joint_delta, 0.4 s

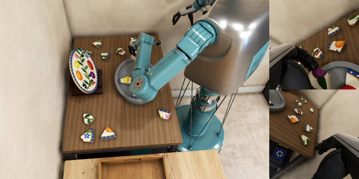R joints 15 38 -24 141 34 -87 19, 366 -165 154, 0 0 -100, 85 52 0, 96, tips 15 -12 123, 21 106 124, 4 106 125. L joints 21 56 -36 132 30 -71 42, 407 230 117, 0 -1 -100, -97 24 0, 57, tips 15 -6 125, 24 -78 125, 6 -79 125. Torso joints 335. Base. Camera -293 998 1107, 42 -46 -78, -72 -69 2

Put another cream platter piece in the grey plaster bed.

R500500501496502503498500t500500500i500500500m500500500 L506496498497502495497485t501489500i499505500m500504500 B451488584
